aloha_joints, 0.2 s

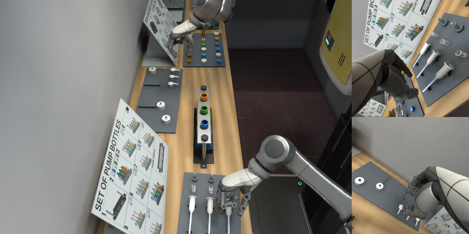R joints 82 77 -113 124 26 -46 99, 601 -302 1083, 0 0 -100, 100 0 0, 33, tips 15 26 134, 26 75 135, 7 75 135, -11 44 71. L joints -4 43 -40 129 -18 -87 38, 436 349 955, 4 50 -86, -100 7 -1, 19, tips 14 -26 134, 16 -75 135, 7 -47 80, -11 -44 71. Torso joints 901. Base. Camera 550 769 1760, 6 -71 -70, -100 -4 -4
[-0.070, 0.759, -0.704, 2.252, -0.306, -1.514, 0.657, 0.18, 0.014, -0.026, 0.134, 0.016, -0.075, 0.135, 0.007, -0.047, 0.080, -0.011, -0.044, 0.071, 1.426, 1.344, -1.976, 2.167, 0.461, -0.810, 1.731, 0.32, 0.015, 0.026, 0.134, 0.026, 0.075, 0.135, 0.007, 0.075, 0.135, -0.011, 0.044, 0.071, 0.901, 0.000, 0.000, 0.000]

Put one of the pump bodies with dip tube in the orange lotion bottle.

[-0.041, 0.651, -0.813, 2.158, -0.440, -1.549, 0.661, 0.19, 0.014, -0.026, 0.134, 0.016, -0.075, 0.136, 0.007, -0.047, 0.080, -0.011, -0.044, 0.072, 1.426, 1.345, -1.976, 2.167, 0.461, -0.809, 1.731, 0.32, 0.015, 0.025, 0.134, 0.026, 0.075, 0.135, 0.007, 0.075, 0.135, -0.011, 0.043, 0.070, 0.901, 0.000, 0.000, 0.000]
